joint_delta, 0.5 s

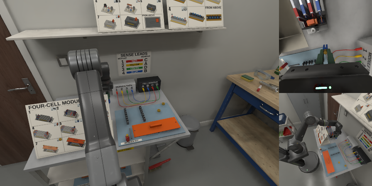R joints 3 54 56 0 70 -76, 698 -101 136, 0 0 -100, 96 -30 0, 11. Torso joints 523. Base. Camera -86 -33 711, 75 -30 -58, -37 -93 0

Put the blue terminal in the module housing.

R420520457500524502489 B500500500
